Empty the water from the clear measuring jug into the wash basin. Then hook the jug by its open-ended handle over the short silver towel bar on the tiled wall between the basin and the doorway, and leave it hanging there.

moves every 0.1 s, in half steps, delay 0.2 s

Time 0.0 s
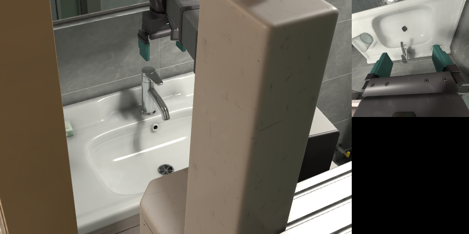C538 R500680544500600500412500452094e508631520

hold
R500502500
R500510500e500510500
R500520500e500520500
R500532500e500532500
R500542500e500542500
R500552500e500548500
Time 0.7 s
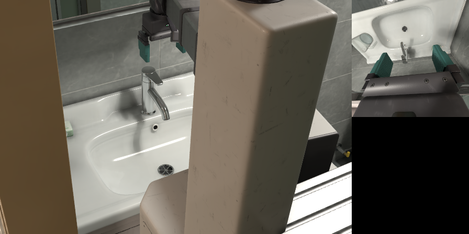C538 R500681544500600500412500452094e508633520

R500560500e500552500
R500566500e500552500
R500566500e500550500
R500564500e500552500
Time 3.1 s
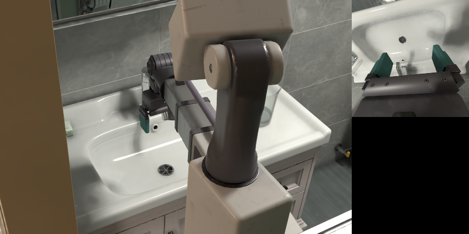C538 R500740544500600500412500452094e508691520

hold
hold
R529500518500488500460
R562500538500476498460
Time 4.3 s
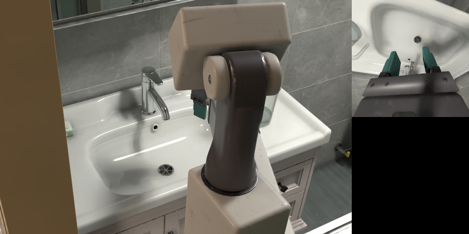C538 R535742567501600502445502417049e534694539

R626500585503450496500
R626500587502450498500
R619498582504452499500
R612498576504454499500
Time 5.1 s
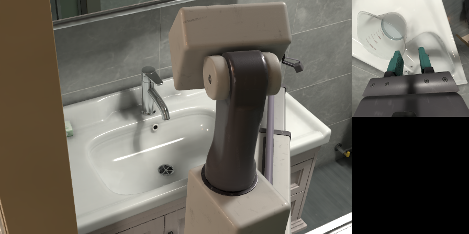C538 R579742596499600506503506400038e573694567

R504500503500498500500
hold
R500500500500500500500
R500504500
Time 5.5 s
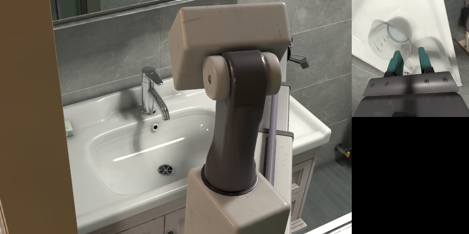C538 R583742598499600506508507401038e578694571

R498516500e498518498
R500534500e500534498
R500552500e500546500
R500564500e500552500
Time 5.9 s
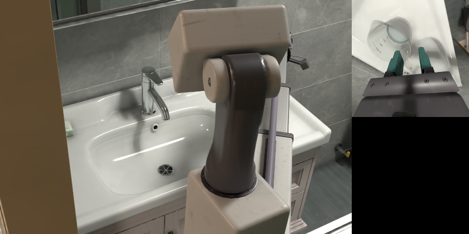C538 R583744598499600507508507401038e578694571

R500564500e500552500
R500564500e500552500
R500560500e500550498
R500552500e500550498
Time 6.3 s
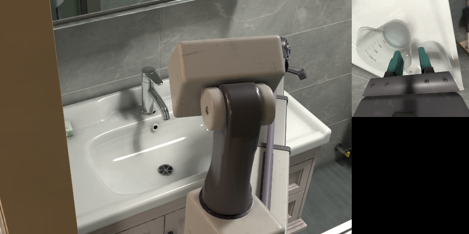C538 R583754598499600506508506400038e578704571

R500534500e500534498
hold
hold
R504498503
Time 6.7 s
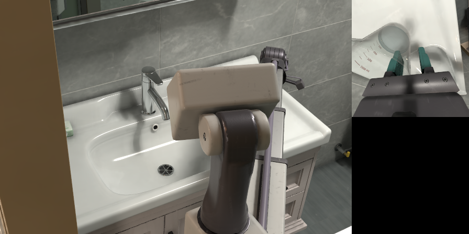C538 R583762598499600507508507401038e578713571

R505500507500498500462
R505500507
hold
hold
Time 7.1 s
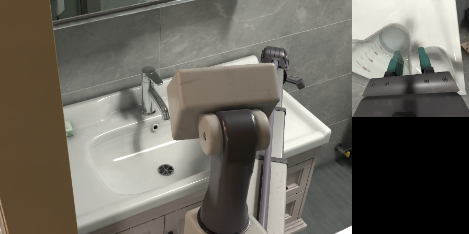C538 R583762599499600507508507401038e579713571

hold
hold
hold
hold
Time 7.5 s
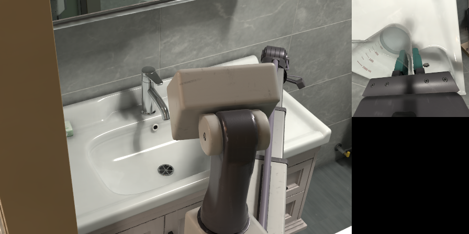C538 R583762599499600507509507401010e579713572

hold
hold
R500494500
R500482500e500482500
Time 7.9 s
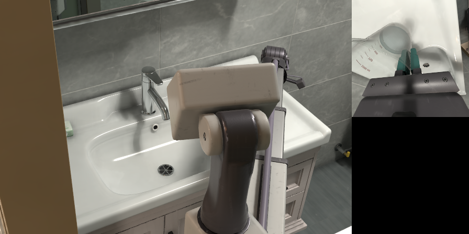C538 R583762599499600507509507401006e579713572

R500466500e500468500
R500460500e500460498
R500464500e500466498
hold
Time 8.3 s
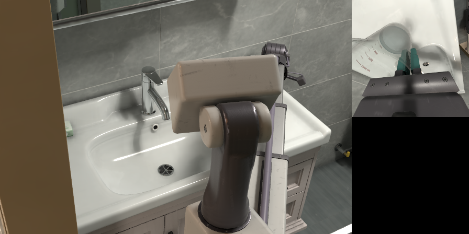C538 R583758599499600506509506401006e579710572

hold
R500500500
hold
hold
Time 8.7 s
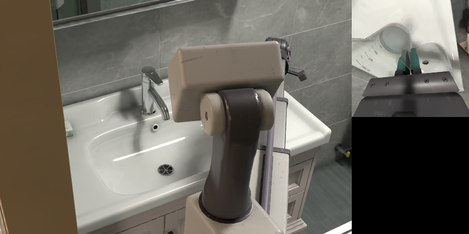C538 R583755599499600506509506401006e579706572

R477500479503498507500
R451498458502496513500
R425498437501492518500
R414496429498490522500
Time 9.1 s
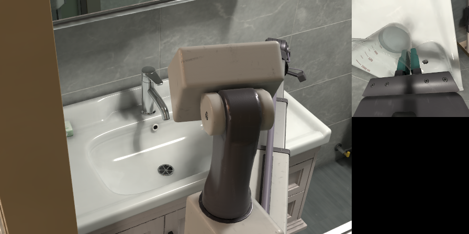C538 R581755598497600506509507401006e579706571

R405496423497490526500
R399492420497490526500
R397488423497490526500
R395488423495488528500
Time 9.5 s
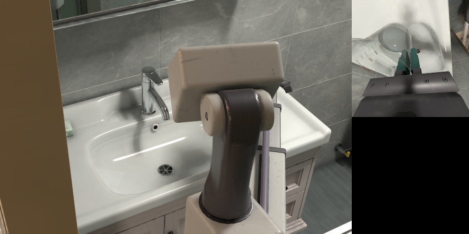C538 R565754584482598504514507401006e571706559

R392486426495488528500
R391484428494488529500
R389480432494488529500
R391478432492488529500
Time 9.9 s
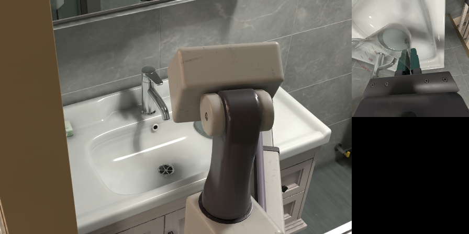C538 R545752570466594499521507402006e561706547

R388474436492488529500
R387472440490488529500
R387470444490488531500
R386468448490488531500
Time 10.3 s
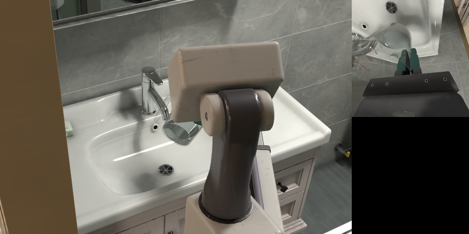C538 R524748557449586491527506404006e550706538

R383464449488488532500
R384460456488486532500
R389456463488486532500
R398456470488486532500
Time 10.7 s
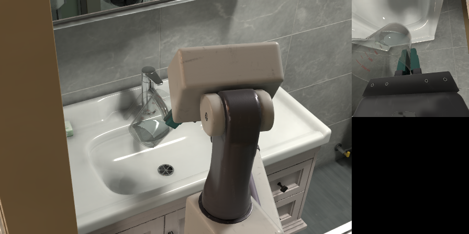C538 R502742547435574480534505406006e538706532

R416460480487488528500
R437466490490492522500
R464478497493496513500
hold
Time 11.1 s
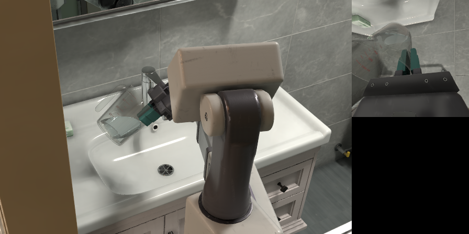C538 R484735542425559469541504409006e526706532

hold
R500496500500500502500
hold
hold
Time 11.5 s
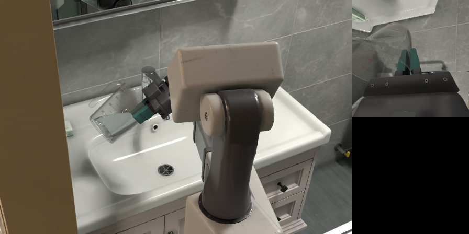C538 R481733542424555467542504409006e523706534

R502498500502500502500
hold
R502506500e502510502
R500520500e500524502
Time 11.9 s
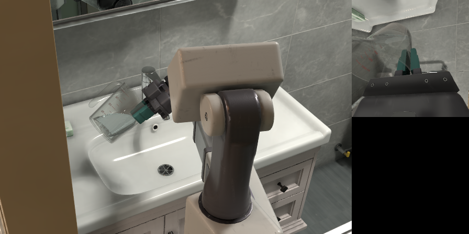C538 R481733542423555467542504409006e523706534

R500538500e500538502
R500554500e498548502
R500562500e498552500
R500560500499500504500e498552500
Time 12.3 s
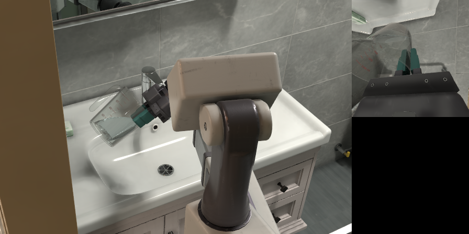C538 R481738542423555467542504409006e523709534

R500554500e500550502
R500556500e500550502
R500554500e500550500
R500554500e500552500
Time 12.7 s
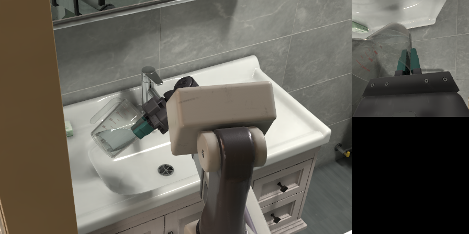C538 R481748542424556467542504409006e523720534

R502548500e504550503
R502534500e504542503
hold
hold
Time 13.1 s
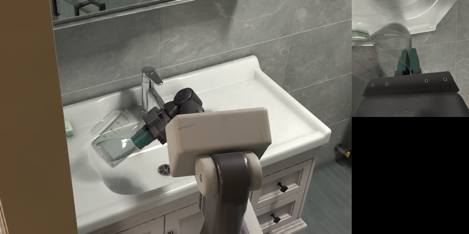C538 R481758542424555467542504409006e523730534

hold
hold
R502490500499500508500
R504480501495500513500
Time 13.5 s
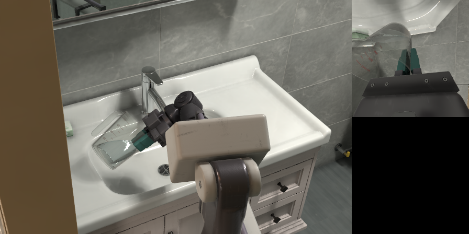C538 R481759542423554466542504409006e523732534

R506472503492500519500
R507466503490500520500
R507466503490500520500
R509466504490500519500
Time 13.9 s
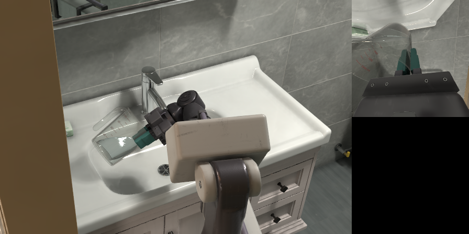C538 R482755542419547465542504409006e525732535

R507466505490500519500
R507466505490500519500
R507466503492500519500
R507466503492500519500
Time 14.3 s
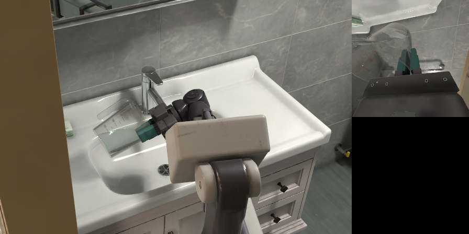C538 R483749543414534462542502409006e528733537

R509466504490500519500
R509466506490500519500
R509464506490500519500
R509464504490500519500
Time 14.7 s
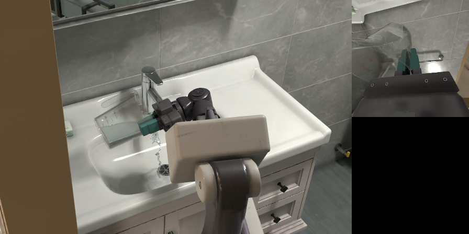C538 R485743544411522460541501409006e531733538

R509462504490500519500
R511460506490500520500
R513456507490500522500
R515454509489500524500
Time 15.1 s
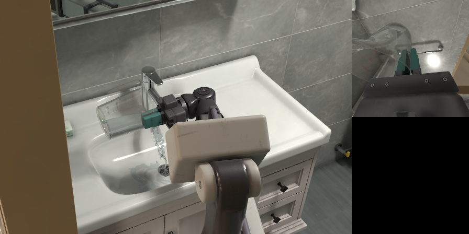C538 R487737545409509459541501409006e533733540

R515452507487500524500
R515452509487500524500
R515454507488500522500
R513460507490500520500
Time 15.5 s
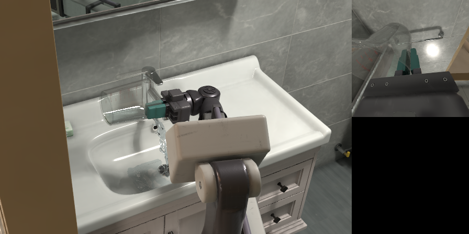C538 R489729546409492459541500409006e536733541

R511468504493500517500
R507478503493500513500
R502494500497500506500
R494512499503500496500
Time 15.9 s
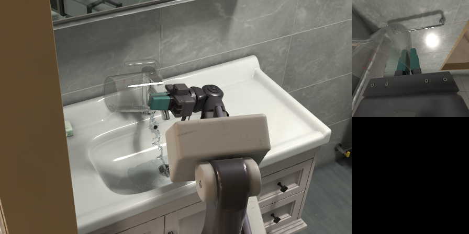C538 R492722548411479460541499409006e537732542

R487532493509500483500
R483548491515500474500
R480560488519500467500
R478568488519500465500
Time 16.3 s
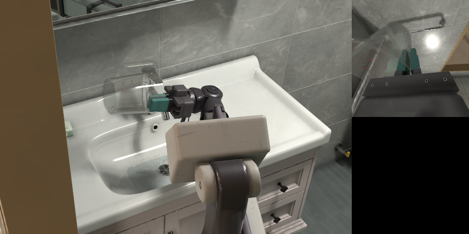C538 R490725547410484459541499409006e537733542

R478568488519500465500
R482564488519500467500
R485554493517500473500
R489540496512500480500
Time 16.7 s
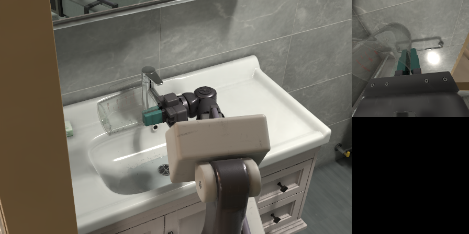C538 R486737545409510459541500409006e534732540

R493522497508500489500
R498510498503500494500
hold
hold
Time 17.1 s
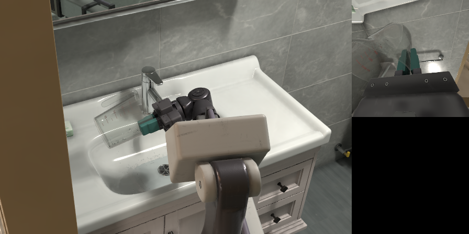C538 R484744544411524460542502409006e531732539

hold
R500496500
R500490500e500492500
R500482500e500484500
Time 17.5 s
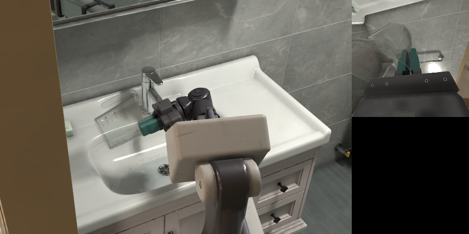C538 R485744544412524460542502409006e531732538

R500472500e500472500
R500464500e500466500
R500456500e500458500
R500448500e500454500
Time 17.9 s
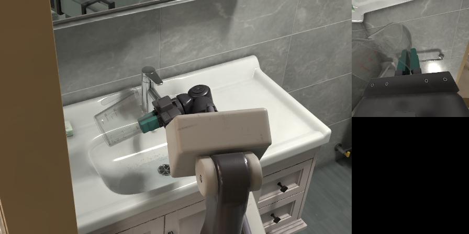C538 R485741544412524460542502409006e531730538

R500440500e502450500
R500432500e502448500
R500436500e502450500
R500442500e500450500
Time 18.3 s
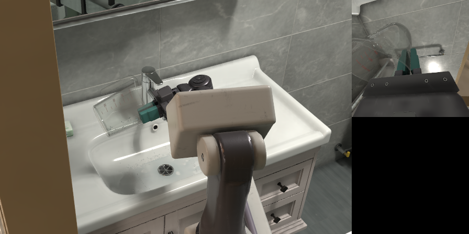C538 R484731544411523460542502409006e531721538

R500442500e500450500
R500442500e500450500
R500442500e500450500
R500440500e500450500
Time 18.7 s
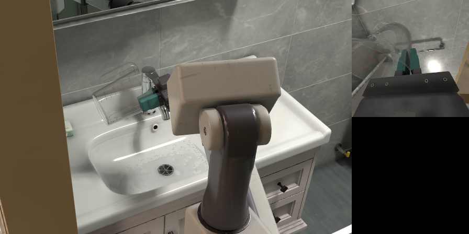C538 R484721544411523460542502409006e531711539

R500440500e500450500
R500440500e500450500
R500444500e500450500
R500444500e500450500
